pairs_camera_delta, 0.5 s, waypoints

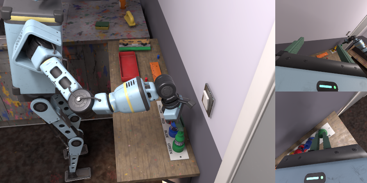R 175 141 1098, 36 77 53, -33 63 -70, 13. L -74 -601 1524, 83 45 -33, -53 46 -71, 110. Base. Camera 1898, 0 -74 -68

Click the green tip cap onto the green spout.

R: position x=+0 y=+8 z=+7 rotation rx=+0.0 ry=-0.3 rz=+0.3 grip=-13 | L: position x=+0 y=-1 z=+0
